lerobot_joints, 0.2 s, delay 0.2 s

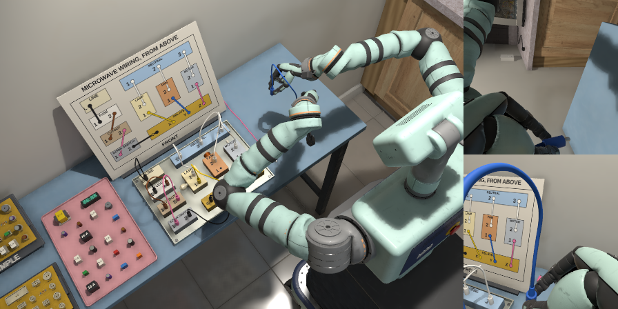R joints 89 49 -62 109 76 -68 122, 539 27 230, 2 67 -75, 100 -4 -1, 1, tips 13 29 104, 13 49 105, 5 37 55. L joints 71 34 -35 128 81 -108 27, 459 3 231, 64 8 -77, -17 98 -5, 2, tips 14 -29 104, 13 -48 105, 6 -38 52. Torso joints 233. Base. Camera -69 532 1289, 42 -23 -88, -58 -81 -6
{"right_j1.pos": 89.1, "right_j2.pos": 49.3, "right_j3.pos": -62.0, "right_j4.pos": 108.7, "right_j5.pos": 76.0, "right_j6.pos": -67.6, "right_j7.pos": 122.2, "right_grip.pos": 2, "right_thumb_x.pos": 12.9, "right_thumb_y.pos": 29.4, "right_thumb_z.pos": 104.3, "right_index_x.pos": 13.4, "right_index_y.pos": 49.4, "right_index_z.pos": 105.4, "right_middle_x.pos": 5.3, "right_middle_y.pos": 37.4, "right_middle_z.pos": 54.6, "left_j1.pos": 70.6, "left_j2.pos": 33.9, "left_j3.pos": -35.2, "left_j4.pos": 127.9, "left_j5.pos": 81.4, "left_j6.pos": -108.4, "left_j7.pos": 27.2, "left_grip.pos": 2, "left_thumb_x.pos": 13.5, "left_thumb_y.pos": -28.8, "left_thumb_z.pos": 104.1, "left_index_x.pos": 13.5, "left_index_y.pos": -48.3, "left_index_z.pos": 105.4, "left_middle_x.pos": 5.7, "left_middle_y.pos": -38.3, "left_middle_z.pos": 52.5, "t1.pos": 233.3, "forward.pos": 0.0, "left.pos": 0.0, "turn_left.pos": 0.0}

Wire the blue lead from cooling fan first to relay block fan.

{"right_j1.pos": 89.0, "right_j2.pos": 49.4, "right_j3.pos": -62.0, "right_j4.pos": 108.6, "right_j5.pos": 76.1, "right_j6.pos": -67.4, "right_j7.pos": 122.0, "right_grip.pos": 0, "right_thumb_x.pos": 13.9, "right_thumb_y.pos": 36.1, "right_thumb_z.pos": 102.3, "right_index_x.pos": 13.6, "right_index_y.pos": 43.8, "right_index_z.pos": 104.1, "right_middle_x.pos": 5.2, "right_middle_y.pos": 37.4, "right_middle_z.pos": 54.8, "left_j1.pos": 70.7, "left_j2.pos": 33.7, "left_j3.pos": -35.2, "left_j4.pos": 127.6, "left_j5.pos": 81.3, "left_j6.pos": -108.3, "left_j7.pos": 27.0, "left_grip.pos": 0, "left_thumb_x.pos": 14.9, "left_thumb_y.pos": -39.0, "left_thumb_z.pos": 101.0, "left_index_x.pos": 15.2, "left_index_y.pos": -37.8, "left_index_z.pos": 101.7, "left_middle_x.pos": 5.7, "left_middle_y.pos": -38.3, "left_middle_z.pos": 52.3, "t1.pos": 233.3, "forward.pos": -38.0, "left.pos": 111.3, "turn_left.pos": 0.2}
